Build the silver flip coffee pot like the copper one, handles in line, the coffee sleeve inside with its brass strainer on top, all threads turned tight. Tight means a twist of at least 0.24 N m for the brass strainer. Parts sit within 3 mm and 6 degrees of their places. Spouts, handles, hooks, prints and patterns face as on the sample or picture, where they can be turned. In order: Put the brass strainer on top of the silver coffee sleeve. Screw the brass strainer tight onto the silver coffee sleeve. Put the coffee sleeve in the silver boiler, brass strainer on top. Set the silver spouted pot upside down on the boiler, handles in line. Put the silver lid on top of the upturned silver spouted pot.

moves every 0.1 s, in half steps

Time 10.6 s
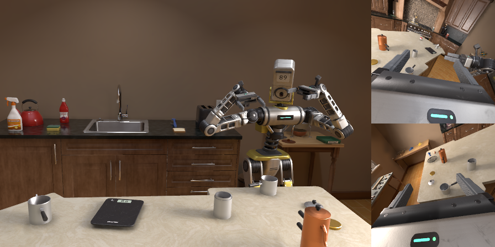C512 R593568668525529408404517479110e536609718 L651549678421507439439485578110e737604708

hold
B501500498
B502500492
B505500484
B508500476
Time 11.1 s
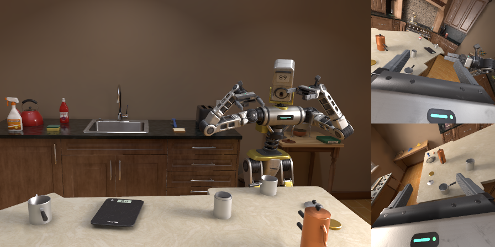C512 R591568669523529407403517481110e535609720 L650549678420507441440485579110e736604705

B510500468
L499500498 B512499460
R498500501 B514499453
B517499447
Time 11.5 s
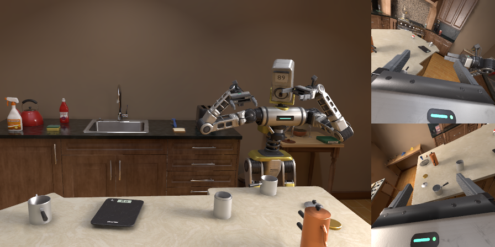C512 R582567671514529405402516491110e531609729 L641549674414507449449485585110e728604691

R498500501 B518499441
B520499435
L498500501 B521499430
B523499426
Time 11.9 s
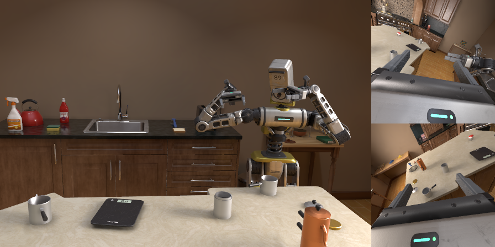C512 R564567680494529405402517511110e526610744 L622549670405507468467485593110e713604670

B524498422
B525498419
L498500501 B525498417
B526498416
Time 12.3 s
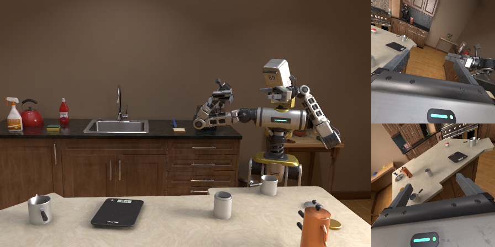C512 R546567693471529409408517534110e525610765 L600549669401507491491485598110e688604649

B526498415
B526498416
B526498417
B525498419
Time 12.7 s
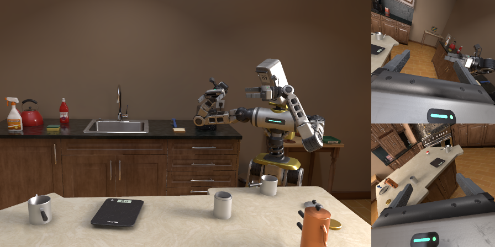C512 R533567709452529417417517554110e528610786 L580549674401507513512485598110e658604633

B524498421
B523498424
B522499428
B520499433
